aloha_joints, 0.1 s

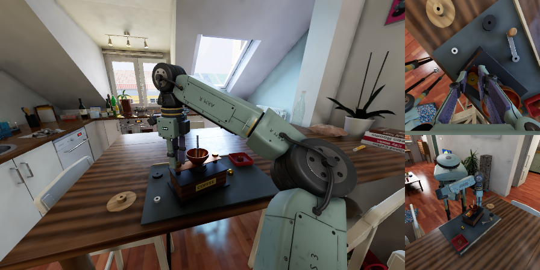R joints 29 124 -62 88 -54 113 -8, 605 192 131, 1 1 -100, 99 -12 1, 23. Torso joints 600. Base. Head 13 19. Camera 247 21 352, 92 21 -33, 22 -97 0
[0.512, 2.162, -1.085, 1.540, -0.942, 1.971, -0.140, 0.19, 0.600, 0.000, 0.000, 0.000, 0.226, 0.331]

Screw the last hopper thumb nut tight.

[0.516, 2.168, -1.093, 1.534, -0.936, 1.966, 0.338, 0.15, 0.600, 0.000, 0.000, 0.000, 0.225, 0.331]
